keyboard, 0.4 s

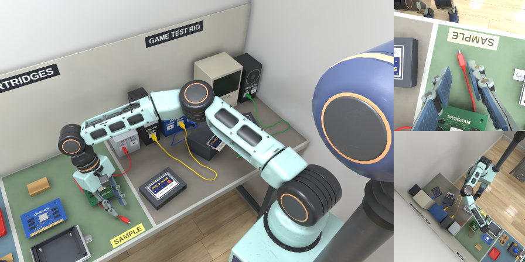R -232 891 495, 30 94 -17, -51 1 -86, 31. Base. Camera 965, 2 73 68, 100 -3 0

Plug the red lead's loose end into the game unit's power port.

> d5 f14 s6
